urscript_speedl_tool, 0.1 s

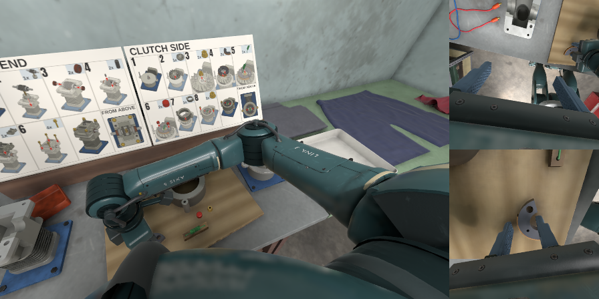R -201 477 159, 0 100 0, 67 0 -74, 41. L -407 182 46, 0 100 0, 93 0 37, 110. Base. Camera 1310, 0 70 71, 100 0 0

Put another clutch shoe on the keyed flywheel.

speedl(in_tool([0.000, 0.000, 0.000, 0.00, 0.00, 0.00]), a=5) # right
rq_move(253) # right
speedl(in_tool([0.000, 0.000, 0.000, 0.00, 0.00, 0.00]), a=5) # left
rq_move(0) # left
set_base([0.000, 0.000, 0.00])
